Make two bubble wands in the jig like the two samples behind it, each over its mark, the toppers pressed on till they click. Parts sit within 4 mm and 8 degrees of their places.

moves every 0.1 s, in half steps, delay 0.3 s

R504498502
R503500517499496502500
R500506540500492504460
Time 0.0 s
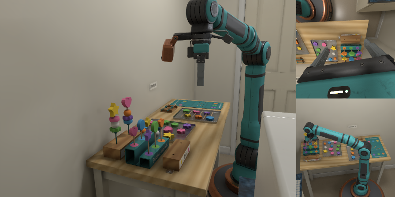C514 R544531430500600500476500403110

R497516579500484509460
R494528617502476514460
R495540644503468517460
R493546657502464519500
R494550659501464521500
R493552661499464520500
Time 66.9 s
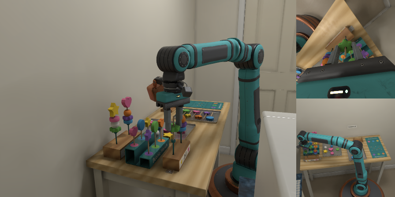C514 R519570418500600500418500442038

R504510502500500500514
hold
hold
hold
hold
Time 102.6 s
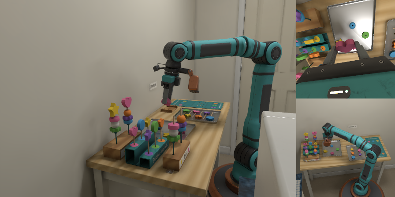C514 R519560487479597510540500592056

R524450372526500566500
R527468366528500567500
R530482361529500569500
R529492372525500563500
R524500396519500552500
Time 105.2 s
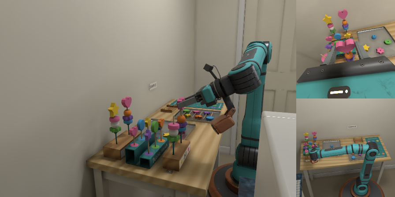C514 R528553441418543537541500591056

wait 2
R501502503
R501506503
R501510503
R502510501
R502506501
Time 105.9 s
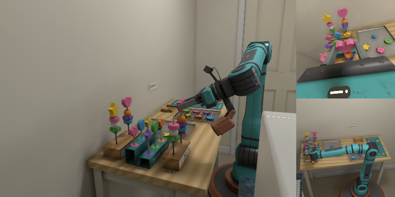C514 R529554441418543537541500591056

R502506501
hold
R501506503
hold
hold
R501502503
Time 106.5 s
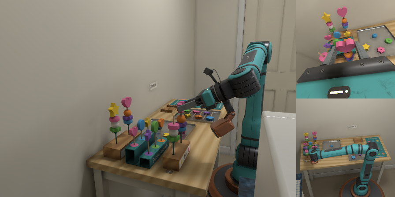C514 R529556441417542537541500591056

R502498501
R502492501
R502486501
hold
R504486502
R504492502
hold
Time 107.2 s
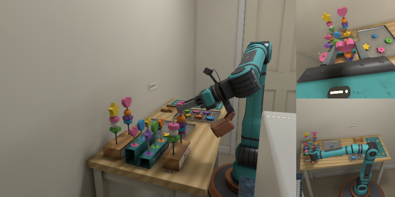C514 R528556441418543537541500591056

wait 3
R502500501
R502504501
R502506501
R502506501500500500510
R502504501500500500503
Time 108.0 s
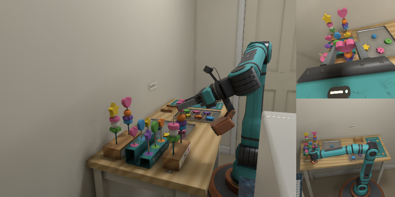C514 R528555441418543537541500591056

hold
hold
hold
hold
R504496502500500500514
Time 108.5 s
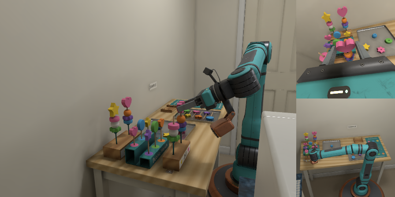C514 R528556441418543537541499591059

hold
hold
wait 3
R521486493
R543472485498502499500
R566446479493514488500
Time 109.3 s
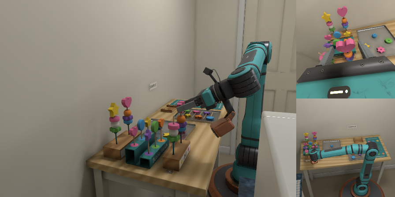C514 R528556441418543537541499591073

R579422478485528475493
R582402482478540463500
R580392492473546456500
R569388513467550453500
R552394539465552454500
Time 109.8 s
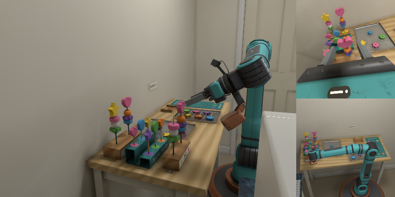C514 R537548438424550541548500588066

R520430568461552457500
R491472591457552459500
R466520601456552463500
R454550600452554466500
R449572591450552471500
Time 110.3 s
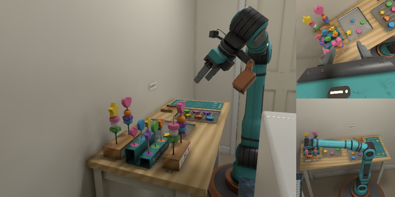C514 R547530442458578546573500568066

R449584582448552475500
R448594575448552479500
R449598569446552483500
R448602561444552486500
R451606556443552490500
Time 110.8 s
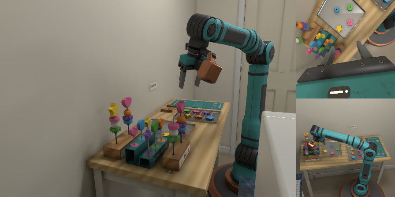C514 R538541460489596525592500538066

R451610550443550494500
R452614544444550497500
R456618536444550502500
R460620532444552506500
R466624524444552511500
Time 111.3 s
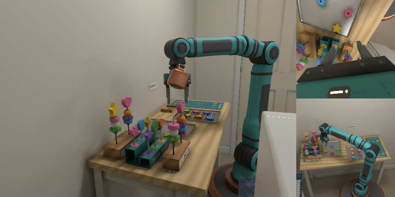C514 R528562471501599489600500504066

R472622517445550513500
R480604510455542514500
R488578507467532513500
R495548502480520508500
hold
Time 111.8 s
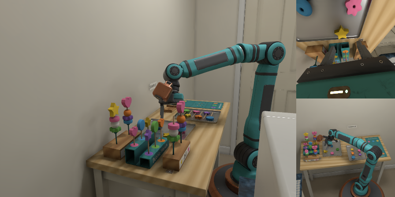C514 R521586476487588455596499471066

R500508500496504503500
R502500501
hold
hold
hold
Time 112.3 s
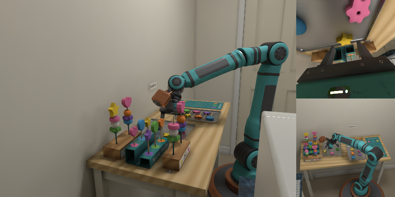C514 R519594477477582447592499460066

R503508499
R503520499
R503532499
R503536499
R503530499
R502522501
hold
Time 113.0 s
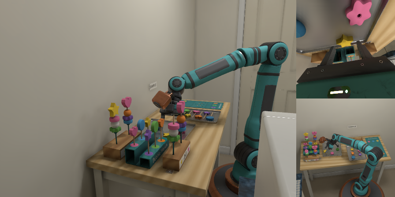C514 R520597477477582447592500460066

hold
hold
R502498501500500500493
hold
R503498499500500500493
